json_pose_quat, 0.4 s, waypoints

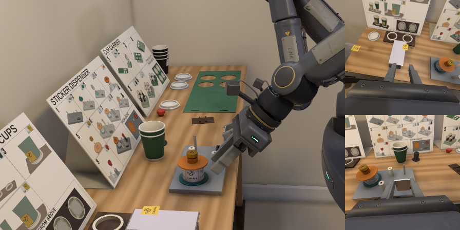R 440 -78 893, 88 -2 -47, -2 -100 0, 41. L 434 292 997, 67 6 -74, 9 -100 0, 34. Base. Camera 349 1086 1444, 19 -90 -39, -98 -18 -7
{"right": {"position": [0.440, -0.078, 0.893], "rotation": [0.004, 0.858, -0.009, 0.513], "gripper": 0.041}, "left": {"position": [0.434, 0.292, 0.997], "rotation": [0.016, -0.932, -0.041, -0.359], "gripper": 0.034}, "base": [0.000, 0.000, 0.000]}

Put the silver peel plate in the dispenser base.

{"right": {"position": [0.440, -0.079, 0.893], "gripper": 0.031}}
